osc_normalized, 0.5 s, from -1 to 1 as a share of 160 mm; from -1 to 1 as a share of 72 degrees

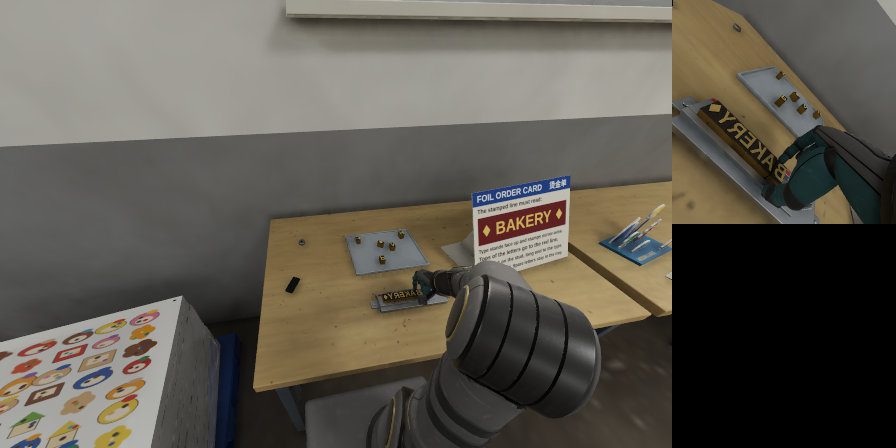R 370 -174 35, 0 1 -100, 100 -6 0, 19, tips 13 18 104, 13 62 106, 6 37 55. Base. Camera 23 143 626, 76 -14 -63, -18 -98 0

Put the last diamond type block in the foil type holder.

[0.184, 0.029, 0.172, -0.001, -0.001, 0.085, 0.54, 0.000, 0.000, 0.000, 0.000, 0.000, 0.000, 0.000, -0.002, 0.021, 0.000, 0.000, 0.000]
